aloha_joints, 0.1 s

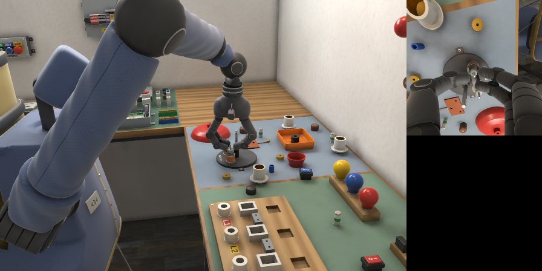R joints 145 12 -111 111 -59 49 22, 557 107 52, -5 2 -100, -99 15 5, 11, tips 0 -20 159, 15 16 160, -15 12 160. Torso joints 245. Base. Camera 509 -975 571, -3 92 -40, 100 1 -4
[2.523, 0.203, -1.932, 1.940, -1.022, 0.853, 0.383, 0.07, 0.000, -0.020, 0.159, 0.015, 0.016, 0.160, -0.015, 0.012, 0.160, 0.245, 0.000, 0.000, 0.000]

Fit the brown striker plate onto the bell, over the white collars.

[2.548, 0.203, -1.927, 1.913, -1.043, 0.892, 0.358, 0.15, 0.000, -0.024, 0.159, 0.015, 0.021, 0.160, -0.015, 0.020, 0.160, 0.246, 0.000, 0.000, 0.000]
